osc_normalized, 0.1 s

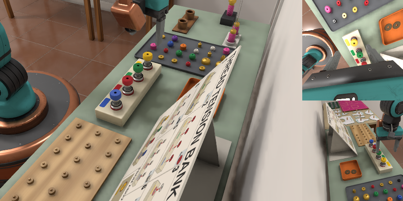R 590 268 144, 0 0 -100, 99 15 0, 80. Camera 1079 -226 536, -50 54 -68, 72 70 2

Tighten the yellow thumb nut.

[-0.064, -0.039, 0.079, 0.000, 0.000, 0.000, -0.99]
